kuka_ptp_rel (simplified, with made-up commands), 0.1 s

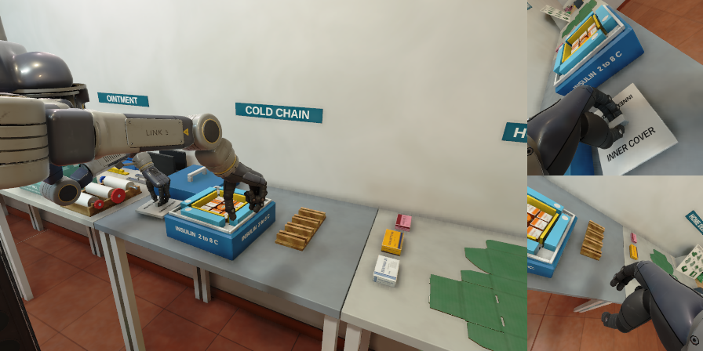R joints 104 96 -98 119 80 -44 19, 384 -390 252, 0 0 -100, 100 1 0, 47, tips 15 16 124, 23 78 125, 7 78 125, -10 40 66, -21 39 59. L joints 38 12 -21 89 41 -95 -80, 421 213 44, 0 0 -100, -38 93 0, 9, tips 16 -36 123, 23 -61 125, 6 -60 124, -10 -41 58, -21 -40 53. Torso joints 707. Base. Camera -9 -896 589, 62 69 -36, 74 -67 0

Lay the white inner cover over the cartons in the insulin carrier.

R: GRIP(47.5)
L: PTP_REL {A1 -0.77, A2 1.10, A3 0.03, A4 2.89, A5 0.11, A6 -2.19, A7 4.08}
L: GRIP(0.0)
